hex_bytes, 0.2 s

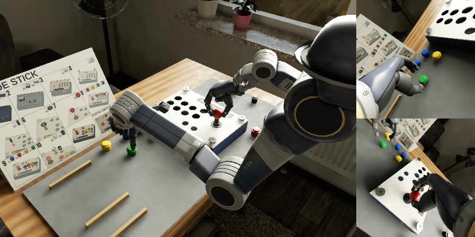R 144 603 794, 0 100 0, -86 0 51, 23, tips 9 29 123, 25 64 125, 6 69 125, -10 43 55, -22 41 51. L -138 639 699, 0 100 1, 32 1 -95, 45, tips 15 -17 124, 24 -77 125, 7 -77 125, -10 -40 66, -22 -39 59. Base. Camera 715, 1 62 78, 100 -2 0

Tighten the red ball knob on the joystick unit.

800800800800800800E947A976186C81084081E8038518338008008008008008007FE7F58B27DD80C80187B800800800800800800800800800800800800800800800800800800
